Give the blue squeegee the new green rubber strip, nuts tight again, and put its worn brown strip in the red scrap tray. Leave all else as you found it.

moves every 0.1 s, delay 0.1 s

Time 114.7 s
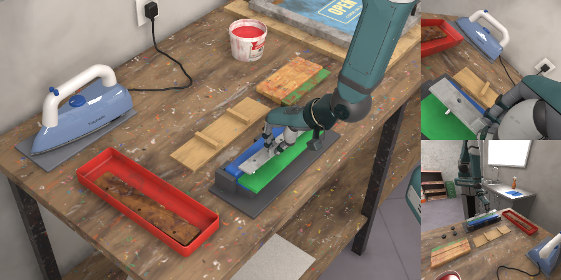C543 R535715478486599507424485563000t516541624i521555625m505555626e583581447

R501503500
R501503500
R501503501
R501503501
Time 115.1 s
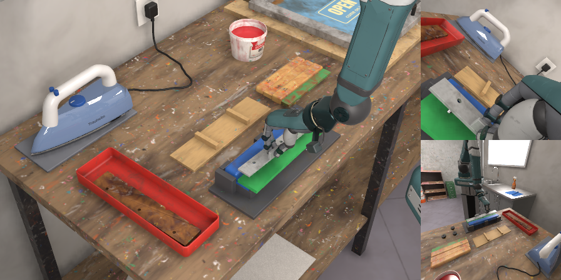C543 R535716478486599507424485563000t516541624i521555625m503555625e582582447

R501503501
R501503500
R501503500
R501504501
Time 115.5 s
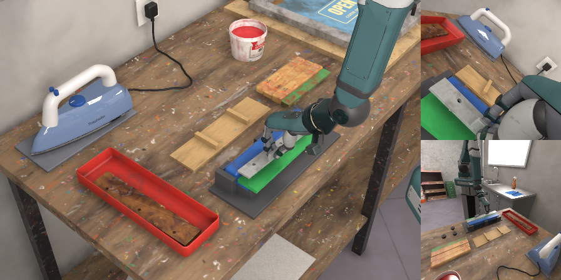C543 R535718478486599507424485563000t516541624i521555625m503555625e582584448

R501504501
R501503501
R501502500
hold
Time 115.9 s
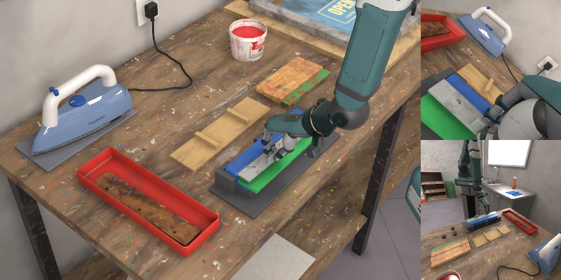C543 R535719478486599507424485563000t516541624i521555625m503555625e581585448

R501501501
hold
hold
R501501500
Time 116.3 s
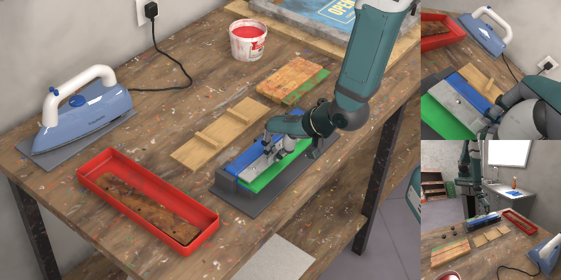C543 R535720478487599507424485563000t516541624i521555625m503555625e581585449

R501503500t506535481i498476487m502486492
R500503500t502513496i499491497m501495498
R500502501t500499500i500501500m501501500
Rt501498500i501503500m501503500
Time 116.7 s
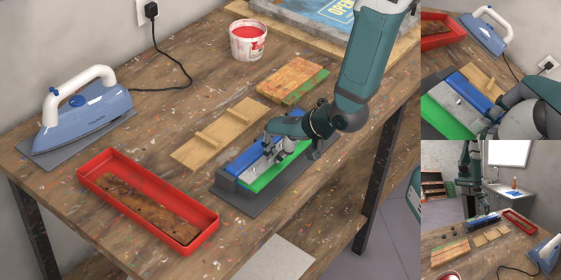C543 R535721478487599507424485563002t515539624i521556625m503556626e580586449

Rt500496500i500505500m500505500
Rt500489500i500511500m500511500
Rt499489500i500509500m501509500
Rt500493500i500505500m501505500
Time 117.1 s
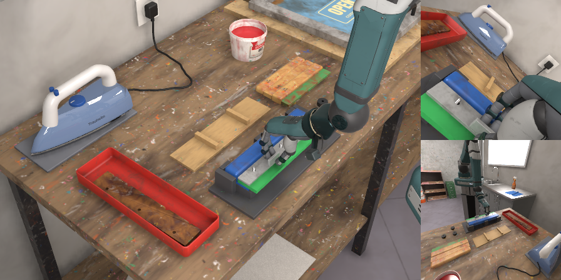C543 R535721478486599507424485563017t516532625i521564625m503564625e580586449

Rt500498500m501501500
hold
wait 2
R500490500t500491500i500509500m500509500
R500479500
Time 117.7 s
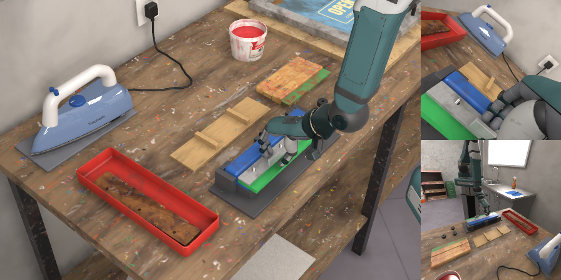C543 R535721478486599507424485563024t515527624i521566625m504566625e580586449

R501471499
R501471499
R500480500
hold
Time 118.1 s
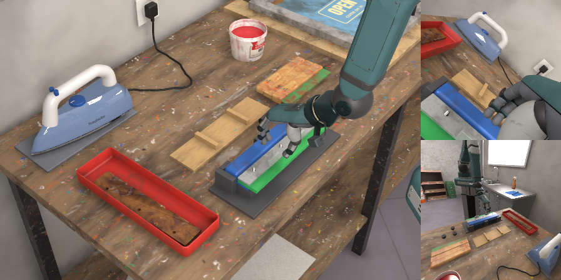C543 R535709478486599507424485563041t515519624i521575625m504575625e586577444

hold
hold
hold
hold
Rt500497500i499505501m500496498
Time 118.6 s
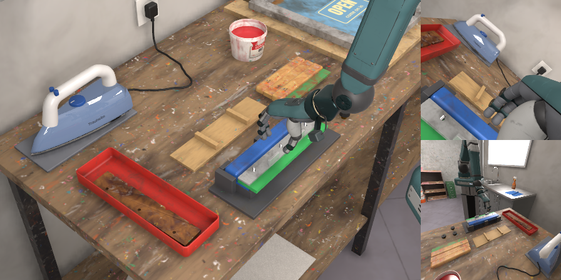C543 R535709478486599507424485563042t515519624i521575625m504575625e587576444

Rt500487502i498515502m501483487
Rt500477500i496524500m502470468
Rt500474498i495523497m502475459
Ri496515497m502487468
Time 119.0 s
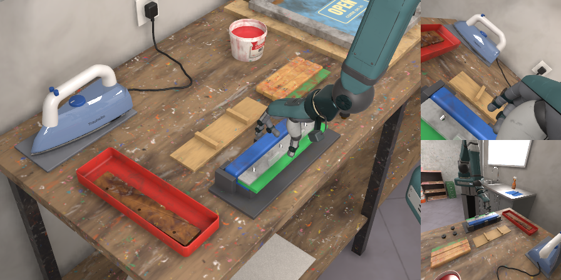C543 R535709478486599507424485563056t515502626i518595627m505550602e587577444

Rm501497484
Rt500497499m500499494
Rm500500495
R501500501t500509501i500494501
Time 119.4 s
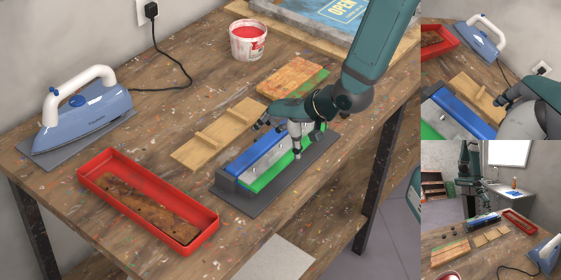C543 R535709478486599507424485563070t515488623i515604624m506543577e587577444

R506500510499503499500t500516501i500487501
R511500520499505499500t500515501i500489500
R517500531499508498500t500512500i500493499
R523501540499509498500t500513500i500492499
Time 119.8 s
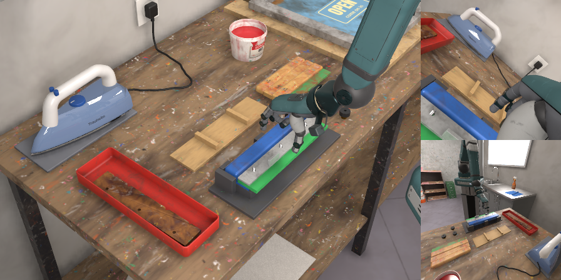C543 R538709483488599506427487567048t515504624i515590626m506543574e588576446

R528501548499511497500t500513500i500488500
R531502553498512497500t500505500i500488500
R533502557498513497500t500503500i500495500
R534502558498512497500t500502500i500496500
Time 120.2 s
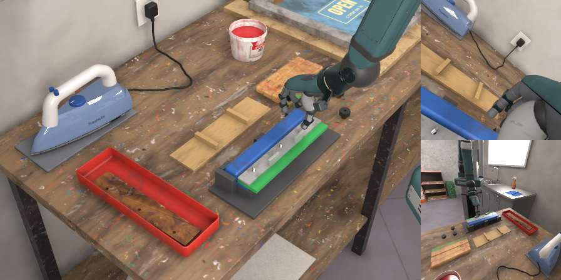C543 R549710502493600505438491578030t515515625i515578625m506543574e594578453

R535501559498512497500
R535501559498511497500t500499500i500499500
R535504558498510497500t500509499i500490499m500500499
R533508555498510498500t500501500i500499500m500501500
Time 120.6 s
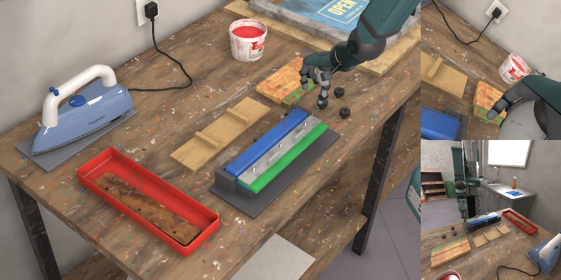C543 R562710526497600503451496587028t515516625i515576625m506543574e601581463

R527522544498508498500t501510499i501492499m500500499
R520534531499505499500t500498500i500504500m500500501
R511538517500502499500
R505533507
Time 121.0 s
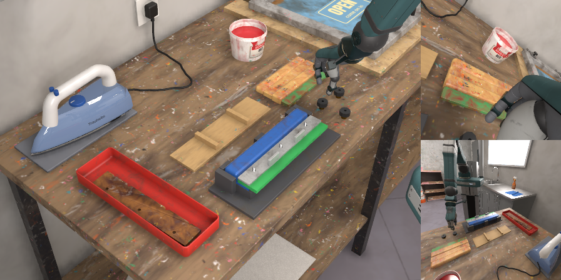C543 R571721542500600500460500592020t515522624i516572625m506543574e605591473

R502520501
R501508500
hold
hold
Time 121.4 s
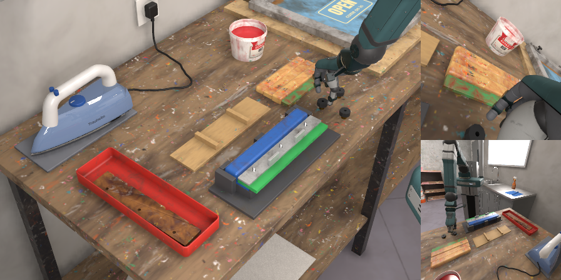C543 R572728543500600500460500592025t515519624i516575625m506543575e605599477

R499506499t500501500i500501500
R499512499t500505500i500497500m500500499
R499514499m500501500
R500511500t500504500i500496500
R500506500t500504500i500496500
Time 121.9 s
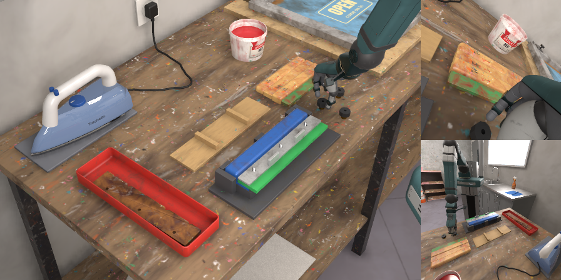C543 R572732543500600500460500592020t515523624i516573625m506543574e604602478

hold
Rt500503500i500496500m500499500
Rt500503500
Rt500503500i500496500
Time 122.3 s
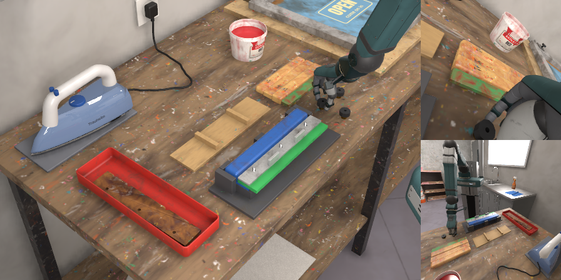C543 R571733543500600500460500592015t515526624i516569625m506544574e604603479

Rt500499500i499500500
Rt500503499i500496499m500500499
Rt500508498i501492498m500500497
R500498500t501511497i502490497
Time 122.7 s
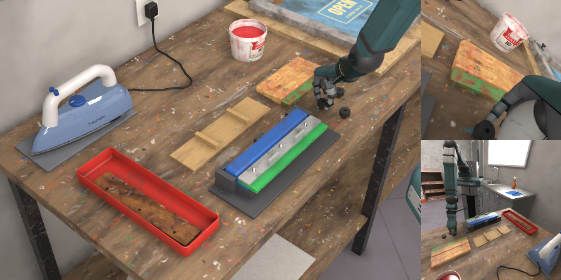C543 R571733543500600500460500592013t515527624i515567625m506543574e604603479

R500491500m500500497
R500481500t501511498i501490498m500500497
R500469499t500510498m500500497
R498461497t500508498i500492498m500500497
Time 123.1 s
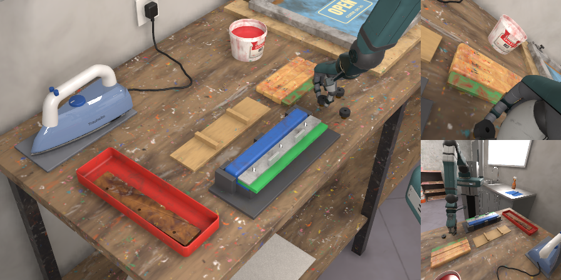C543 R571729543500600500460500592011t516529624i516566625m507543570e604600478

R490457486500497500500t500504499i500495499m500500497
R481460473499494500500m500500497
R472473459499492500500t500504499i501496499m500501498
R465489450499489500500t500505499i501494499m500501498
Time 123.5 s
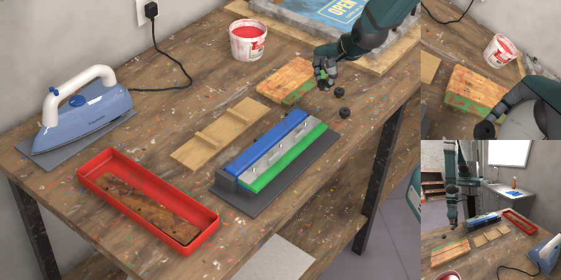C543 R568713537500600500457500590011t516528624i515567625m507543566e605587469

R462498445500488500500t500507498i501493498
R461500444500487500500t500508498i501492498m500501498
R460500443499487500500t500509498i501491498
R460500443499486500500t500510497i501490497
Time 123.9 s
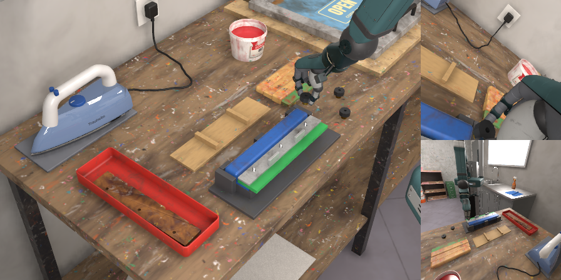C543 R554710516500600501443499582012t516529624i515566625m507545564e598580460

R460501442499486500500
R460501443500485500500t500511497i502489497
R460501443500485500500
R462501445499486500500
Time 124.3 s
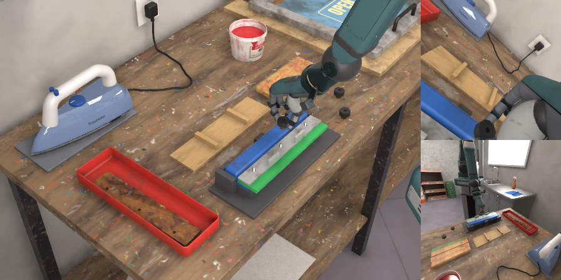C543 R539710493500600500427500569012t515529624i515566625m507545563e590578450

R466502452499488501500
R472504460499490501500
R481510473499493500500
R489515485
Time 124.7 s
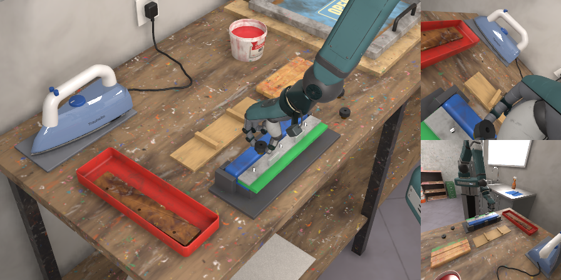C543 R526711474500600500416500555011t515529624i516566625m507545563e583578441

R495512493t500509498i501491498m500500499
R498505497500500501500t500505499i500495499
Rt500504499i500496499m500500501
Rm500499502
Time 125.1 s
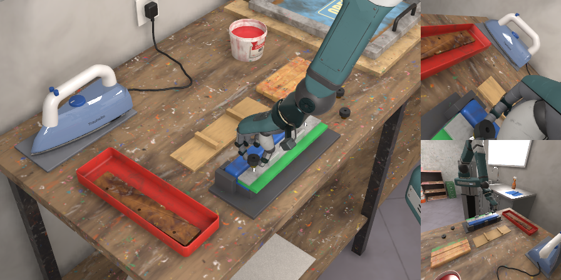C543 R523715471500600500415500552012t515529624i516566625m507545563e579581441

Rm500499503
R501501499
R502502499
R502503499
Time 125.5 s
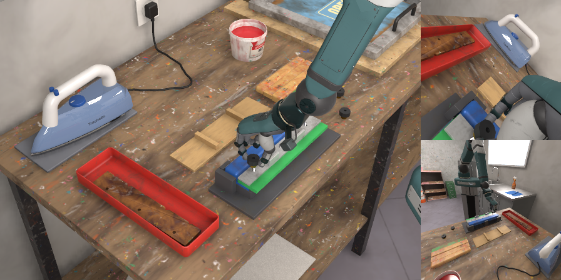C543 R523715470500600500415500552012t515529624i515567625m507544565e579581441

R501504500
R500504500
R500503500
hold
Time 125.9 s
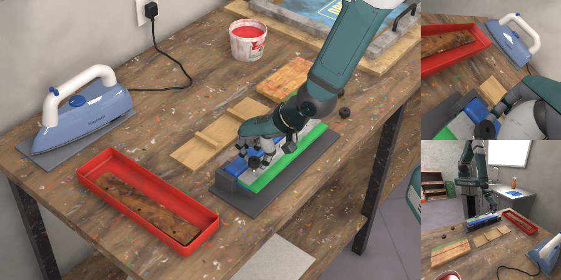C543 R523717470500600500415500552012t515529624i515567625m507544566e578583441

hold
hold
R500502500
R500504500
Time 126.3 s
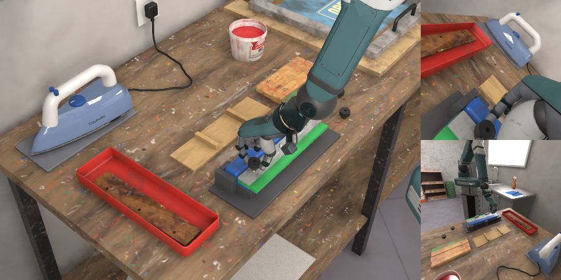C543 R523717470500600500415500552012t515529624i515567625m507544566e578583441

R500503501499502501500
R501501501496506502500
R502500501491516507500
R503501502487524511500
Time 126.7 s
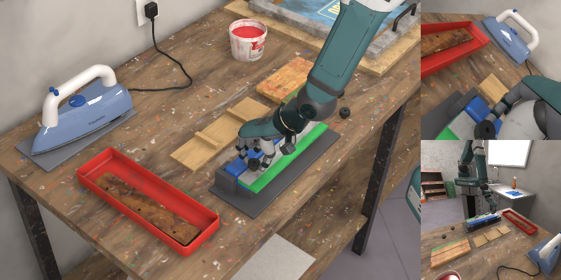C543 R523718470497600496418500557012t515528624i515567625m507544566e578583442

R505501502485530516500
R505502502484531520500t501506499i501493499
R506502501486528521500t501507499i501492499m500500499
R505502501489523520500t501506499i501494499
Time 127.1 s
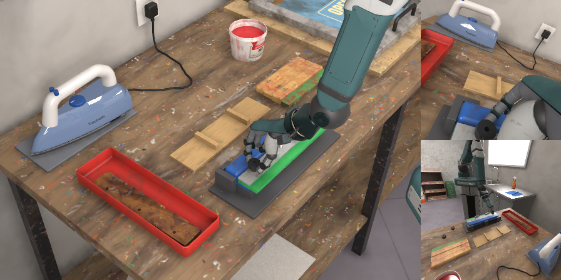C543 R524718470469593481448500586012t514529624i515567625m507544566e578585444

R504502501493515515500t500502499i500498499
R502501500498506506500t500499500i500501500m500500501
R498500500506489490500t500497500i500503500m500500501
R494498500512475477500
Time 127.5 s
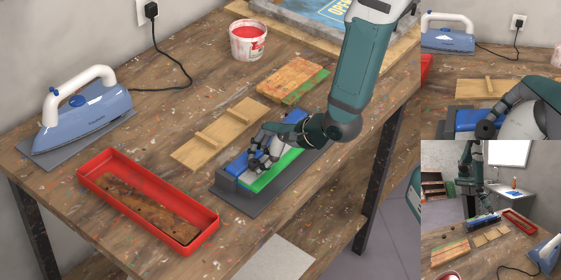C543 R524719470452586481463500593013t514528624i516568625m507544565e576589446

R493496500517466473500
R494497497518463476500t501498500i499500500m500500503
R491499489517466483500m500500506
R490500482513472489500m500500506
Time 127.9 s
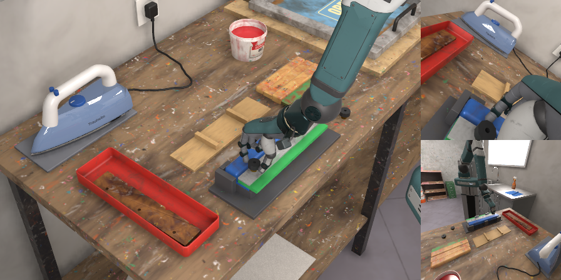C543 R523718470492599491424500565017t514525624i515570625m507544567e578584443

R500500481508483494500m500500502
R512500486503494498500t500499500m499500502
R514500502500502500500m499500502
R509500516499505500500
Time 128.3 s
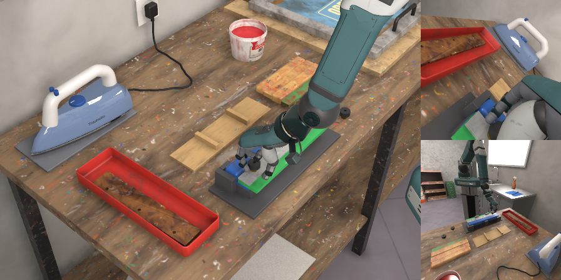C543 R525718464500600500413500549017t515524624i515570625m506544572e577583439

R511500521500506500500m500500502
R516500522500506500500
R501500523i499493499
R478500521i500491499
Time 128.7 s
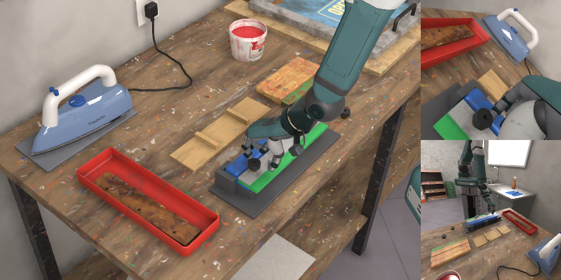C543 R528718472500600500416500555019t515524624i515574626m506543574e579583443

R474500506500498500500i500497500
R486501489500496500500i501500500
R489499481500495500500t504502501i500501500
R487499480500495501500t508504501
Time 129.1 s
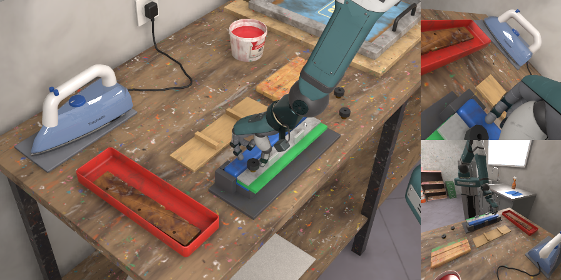C543 R521719473500600500415501552022t508520624i515569626m506543574e577585443

R501500479t509507500
R523500480t507510499
R527499495500502500500t501503499
R516499512500504500500t498500500
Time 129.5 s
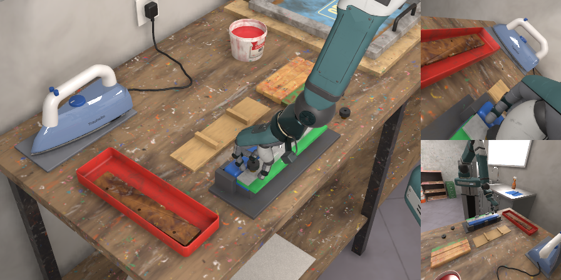C543 R524718465500600500413500549017t518525624i515570625m506543574e577583440

R512501521500506500500
R515501523499506499500t498499500
R501500523499504499500i499492499
R478499521500501500500i500491499
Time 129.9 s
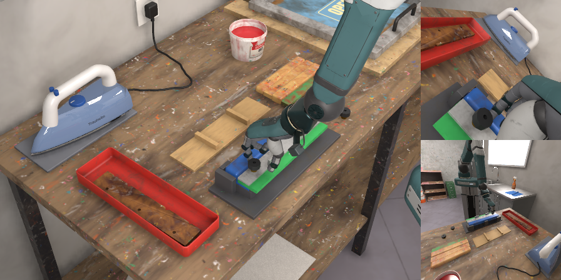C543 R528719472500600499416501555019t515524624i515574626m506543574e579583443

R474500506500498500500i500497499
R485501488500496500500i500501500
R489499480500495501500t503502500
R487499480500495501500t508504500
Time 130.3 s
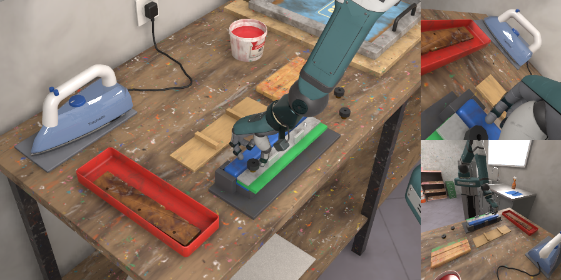C543 R521719472500600500415501552022t508519624i515569625m506543574e577585443

R502500479t509507500
R523500480t507509499
R527499495500502500500t502504500
R516499513500504500500t499500500
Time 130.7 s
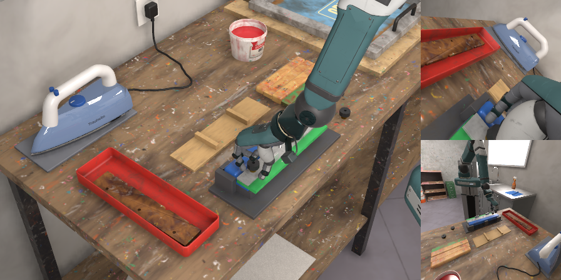C543 R524718464500600500413500549017t518525624i515570625m506544574e577583439

R511501521500505500500t497499500
R515501522500506500500i499496499
R501500523t499499500i499492499
R479500522i500491499
